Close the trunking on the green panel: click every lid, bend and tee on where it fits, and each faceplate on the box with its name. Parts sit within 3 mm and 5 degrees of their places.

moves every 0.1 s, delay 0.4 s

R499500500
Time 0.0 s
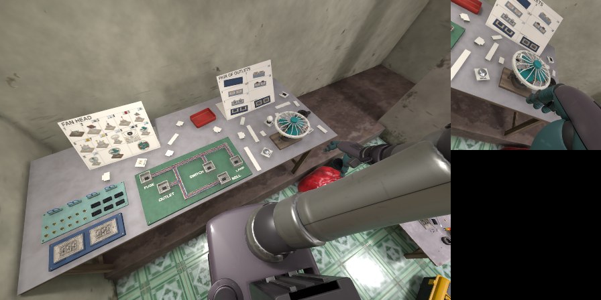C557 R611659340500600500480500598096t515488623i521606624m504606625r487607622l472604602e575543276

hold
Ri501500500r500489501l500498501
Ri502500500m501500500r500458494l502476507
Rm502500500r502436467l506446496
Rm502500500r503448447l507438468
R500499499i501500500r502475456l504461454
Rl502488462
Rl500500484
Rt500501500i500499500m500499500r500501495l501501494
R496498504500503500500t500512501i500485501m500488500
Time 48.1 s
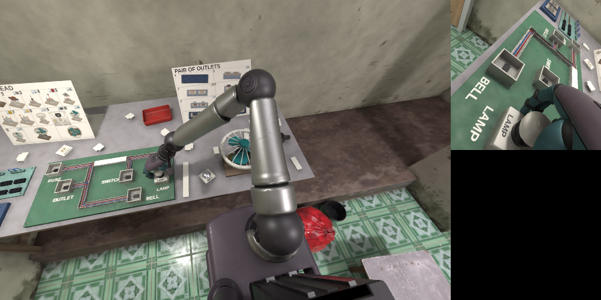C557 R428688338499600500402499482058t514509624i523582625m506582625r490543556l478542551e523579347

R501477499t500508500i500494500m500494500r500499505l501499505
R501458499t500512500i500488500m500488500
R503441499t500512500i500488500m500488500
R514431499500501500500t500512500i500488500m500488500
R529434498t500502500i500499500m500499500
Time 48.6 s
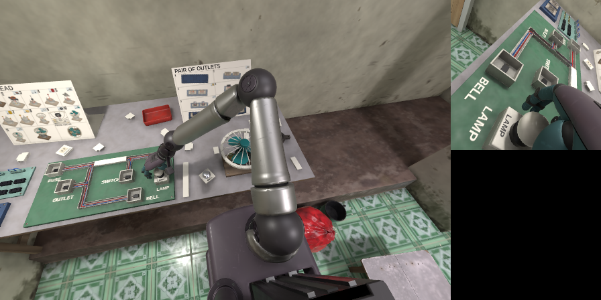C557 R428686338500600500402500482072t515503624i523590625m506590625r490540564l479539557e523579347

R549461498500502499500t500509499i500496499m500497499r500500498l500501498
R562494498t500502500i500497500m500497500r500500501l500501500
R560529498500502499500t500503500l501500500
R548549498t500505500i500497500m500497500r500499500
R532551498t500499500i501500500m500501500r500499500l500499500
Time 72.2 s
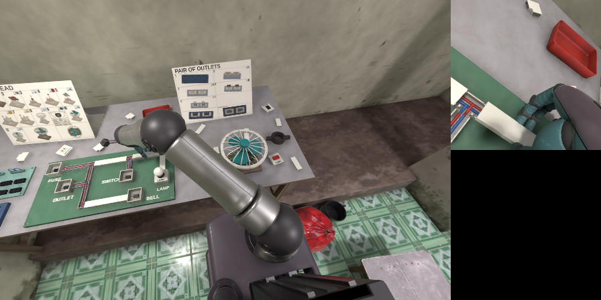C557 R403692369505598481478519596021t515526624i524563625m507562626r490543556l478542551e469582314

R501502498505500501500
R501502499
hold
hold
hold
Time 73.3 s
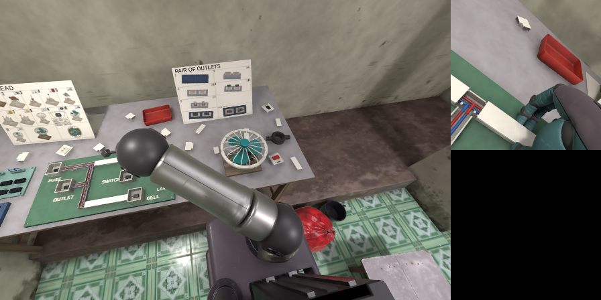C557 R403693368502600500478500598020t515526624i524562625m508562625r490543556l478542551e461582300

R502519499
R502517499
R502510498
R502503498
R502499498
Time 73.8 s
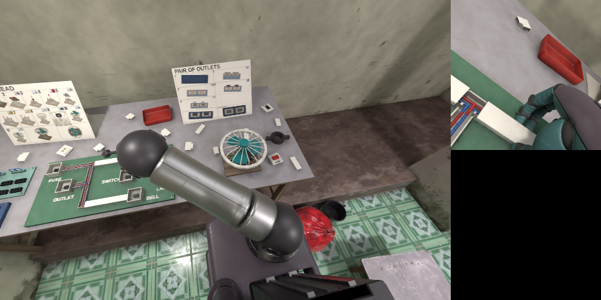C557 R402694369501600501478500598019t515526624i526561625m507561625r490543556l478542551e460583301

R502495498
hold
Rt508554467i493474488
hold
R502496499
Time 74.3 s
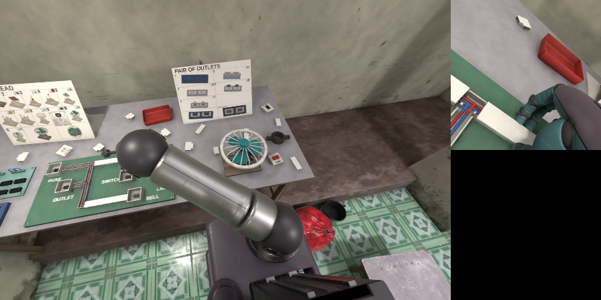C557 R402694369502600500478500598019t515526624i526561624m507560625r490543556l478542551e461583300

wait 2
R501498499t503531489i496486495m498485493
Rt499500500i500499500m500499500
R501499499t500498500i500502500m500502500
Rt500496500i501504500m501504500
R501499499t500492499i500510499m500510499r500499502l500499501
R501496499i499512499m500512499r500500504l500500503
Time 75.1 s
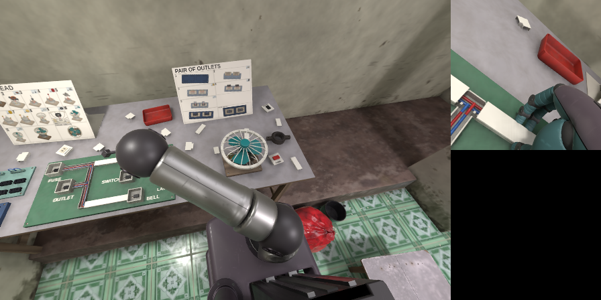C557 R403693368502600500478500598020t515526624i526562625m506561626r490543556l478542551e462582299

R501488500t500497500i498508500m500508500r500499505l500499503
R505479501500501500500t500501500i498502500m500502500r500497505l501498506e510485503
R521473506500504500500r500497504
R541472512500509500500t500502500i499499500r500499504l500500503
R560478519500513500500r500500502l500500502
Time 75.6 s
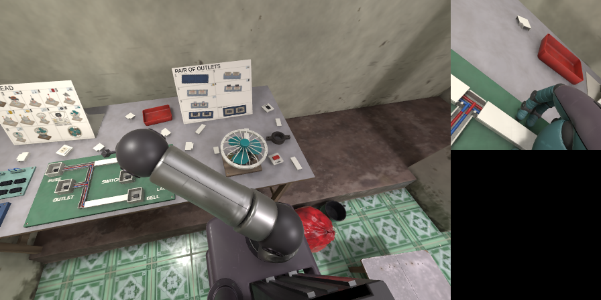C557 R403693368502600500478500598040t515518624i526573625m507573625r490543559l478541553e461582299

R571485522500517500500r500500502
R577492524500519500500r500500502
R579495525500521500500
R579497525500522500500l500500501
R579498525500522500500
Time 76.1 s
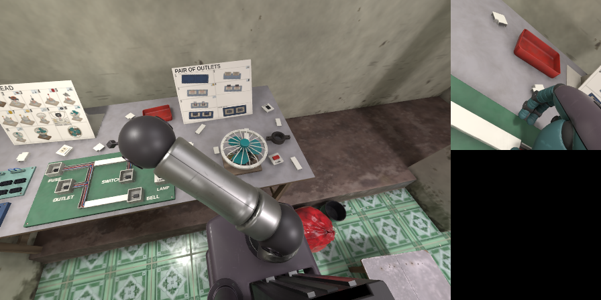C557 R416684373502600500488500599038t515520624i524574625m507573625r490540564l478540558e467573300

R579498525500523500500e514493514
R579498524500523500500e515494517
R578497524500524500500e515496519
R578498524500524500500e515498521
R578498524501524500500e516500523
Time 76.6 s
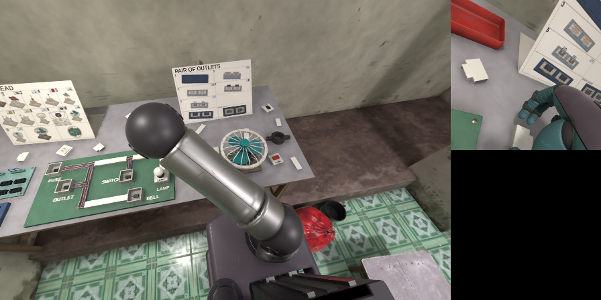C557 R447682383501600499517501598038t515520624i524574625m507573625r490540566l478539560e472566301

R578498524501524500500e517501525
R578498524500524500500
R578498524500525500500
R578498525500525500500
R578498525500524500500
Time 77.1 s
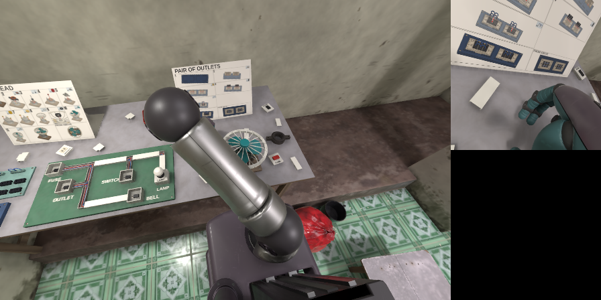C557 R478682394500600499549500587038t515520624i524574625m507573625r490540566l478539560e479564309

R578498524500524500500
R578497524500524500500
R578498524500524500500
R579498524501523499500
R579498524501523499500e537517534
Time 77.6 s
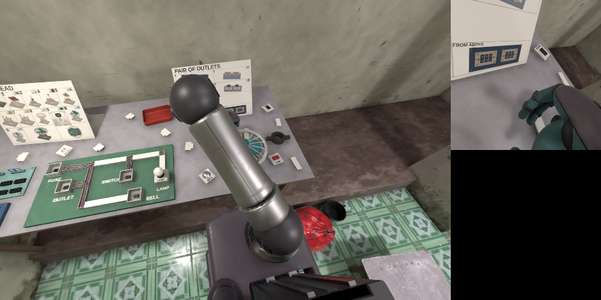C557 R509681404500600499576501565038t515520624i524574625m507573625r490540566l478539560e487566321

R579498524500522500500e541519534
R579498525500521500500e544522533
R579498525500520500500
R576498524501519500500
R572498522501518500500
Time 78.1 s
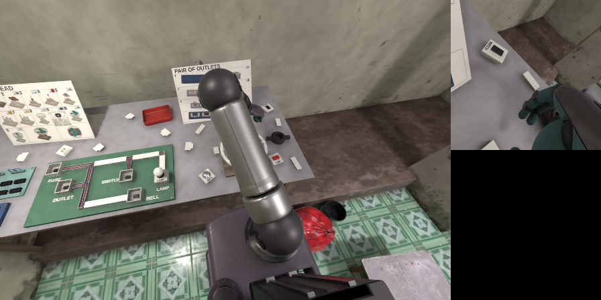C557 R541681414500600500593500537038t515520624i524574625m507573625r490540566l478539560e499571334

R559498517501514500500
R544499512500510500500
R526499507
hold
hold
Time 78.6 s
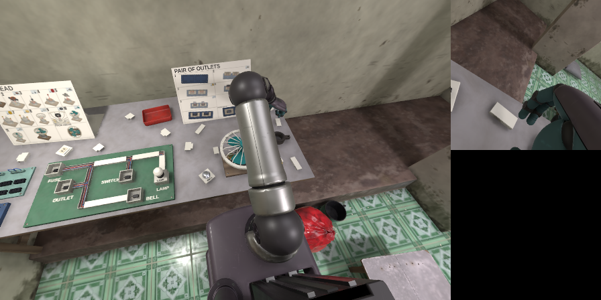C557 R571680425500600500599500510038t515520624i524574625m507573625r490540566l478539560e517581347

R501499499
hold
hold
hold
hold
R499499499
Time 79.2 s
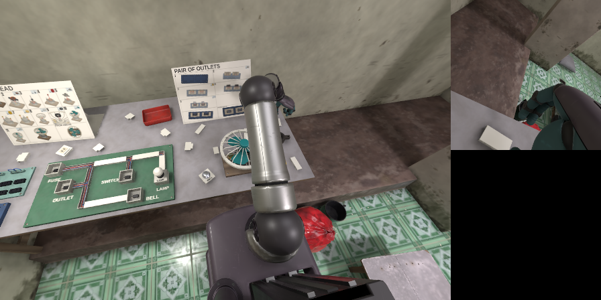C557 R580680427500600499600500504038t515520624i524574625m507573625r490540566l478539560e525586350

hold
hold
R500500499
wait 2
R500507501501501500500
R500516502
R500530503
R500538503
R500540501
